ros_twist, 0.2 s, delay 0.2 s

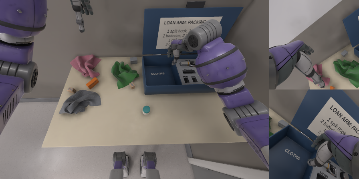R 567 -199 898, 1 -3 -100, 100 7 1, 43, tips 15 18 125, 24 76 126, 7 76 126, -10 40 66. L 555 174 1097, 0 0 -100, -100 0 0, 96, tips 15 12 123, 21 -106 124, 4 -106 125, -13 -107 122. Base. Head 0 60. Camera 157 0 1284, 50 0 -87, 0 -100 0

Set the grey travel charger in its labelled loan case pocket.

right_twist: {linear: {x: 0.001, y: 0.179, z: -0.002}, angular: {x: -0.08, y: 0.00, z: 0.06}}
right_gripper: {position: 0.043}
right_thumb: {thumb_x: 0.000, thumb_y: 0.000, thumb_z: 0.000}
right_index: {index_x: 0.000, index_y: 0.000, index_z: 0.000}
right_middle: {middle_x: 0.000, middle_y: 0.000, middle_z: 0.000}
right_ring: {ring_x: 0.000, ring_y: 0.000, ring_z: 0.000}
left_twist: {linear: {x: 0.000, y: 0.000, z: 0.000}, angular: {x: 0.00, y: 0.00, z: 0.00}}
left_gripper: {position: 0.096}
left_thumb: {thumb_x: 0.000, thumb_y: 0.000, thumb_z: 0.000}
left_index: {index_x: 0.000, index_y: 0.000, index_z: 0.000}
left_middle: {middle_x: 0.000, middle_y: 0.000, middle_z: 0.000}
left_ring: {ring_x: 0.000, ring_y: 0.000, ring_z: 0.000}
cmd_vel: {linear: {x: 0.000, y: 0.000}, angular: {z: 0.00}}
head: {pan: 0.00, tilt: 0.00}
